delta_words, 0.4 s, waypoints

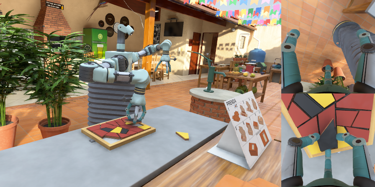R -9 394 1030, -11 99 -5, -3 5 100, 47, tips 0 -32 147, 26 16 146, -27 16 146. L 233 201 1817, 0 100 0, 19 0 -98, 142, tips 0 82 147, 71 -41 147, -71 -41 147. Base. Camera 454, 1 23 97, 100 -6 0

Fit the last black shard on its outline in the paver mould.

R right 20 down 4 away 19 tipnear 1 cw 6 close 15t500506499i494495498m507496498 L left 1 tipaway 0 B500500500
